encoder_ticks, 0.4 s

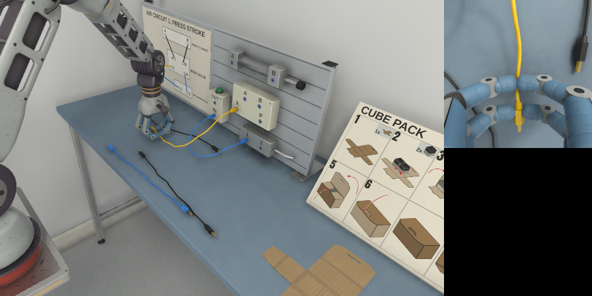R joints -21 35 104 -4 41 -151, 825 186 27, 2 -5 -100, -100 8 -2, 0, tips 18 -7 131, 18 5 131, -18 11 129, -18 -11 129. Torso joints 334. Base. Camera 333 -640 635, 57 59 -57, 74 -67 5
1808,2448,3235,1998,2511,330,0,18,-7,131,18,5,131,-18,11,129,-18,-11,129,334,0,0,2048

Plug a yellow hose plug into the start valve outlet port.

1814,2348,3240,2011,2557,377,0,18,15,111,18,-27,99,-18,-18,105,-18,19,104,334,0,0,2048
